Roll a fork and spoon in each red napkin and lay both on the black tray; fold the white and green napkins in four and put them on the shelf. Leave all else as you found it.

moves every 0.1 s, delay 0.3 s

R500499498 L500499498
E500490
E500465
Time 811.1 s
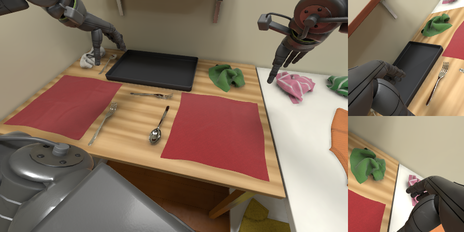C549 R570557340500600500555500583080t513490603i518589604m503590605r489590602l476588586e591508252 L454554356500600500445500416081t513510603i518411604m503410605r489410602l476412586e393518280 E533549

E500431
E500402
E500388
E500395
E500422
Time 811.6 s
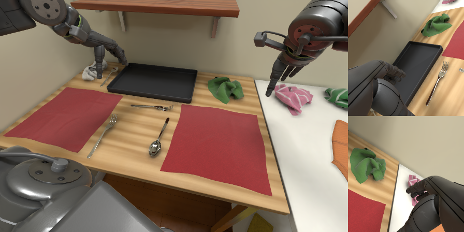C543 R570559338500600500555500584080t513490603i518589604m503590605r489590602l476588586e591510250 L454556355500600500445500416081t513510603i518411604m503410605r489410602l476412586e393520279 E533543

hold
hold
hold
hold
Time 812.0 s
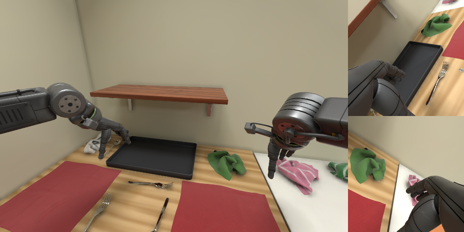C517 R569570336500600500555500584080t513490603i518589604m503590605r489590602l476588586e591521248 L454567352500600500445500416081t513510603i518411604m503410605r489410602l476412586e393530276 E533517

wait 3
E492504
E470517
E437537
E403558
